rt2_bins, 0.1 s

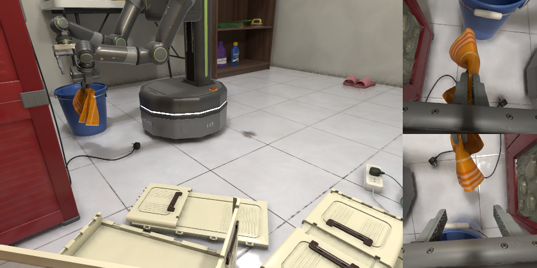R 558 -109 404, 0 26 -97, 100 -1 0, 76. L 550 42 344, -1 -57 -82, -100 0 1, 6. Camera 820 1244 634, -55 -72 -42, -79 61 -1

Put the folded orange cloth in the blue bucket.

0 128 128 128 128 128 128 79 129 117 128 128 127 128 243
